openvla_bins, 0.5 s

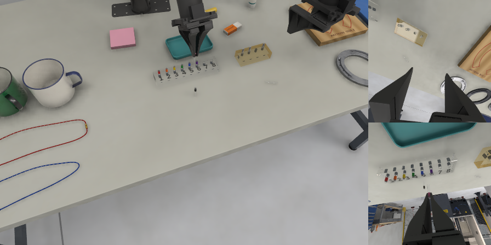R 27 -182 712, 22 89 39, 94 -31 17, 5. L 299 -254 704, 2 56 83, 82 -48 31, 75. Camera 607, -1 -51 -86

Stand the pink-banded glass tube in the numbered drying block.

147 121 155 126 102 85 9 128 128 128 128 128 128 255
